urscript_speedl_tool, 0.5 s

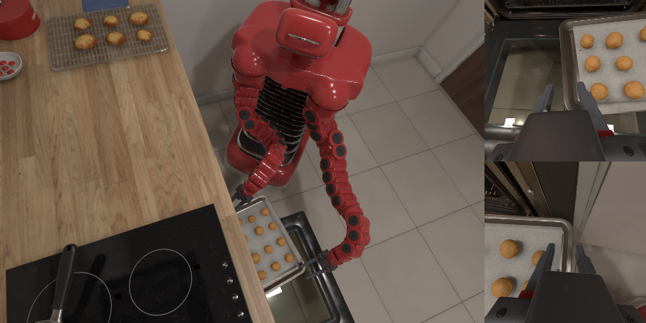R 63 1279 366, -45 83 -32, -45 9 89, 34. L 395 1276 85, -60 74 -30, -45 0 89, 39. Camera 1382, 8 90 43, 100 -9 0

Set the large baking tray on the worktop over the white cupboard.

speedl(in_tool([-0.041, 0.022, 0.086, 0.23, 0.04, 0.14]), a=5) # right
rq_move(145) # right
speedl(in_tool([-0.040, 0.003, 0.101, 0.01, 0.00, -0.02]), a=5) # left
rq_move(131) # left
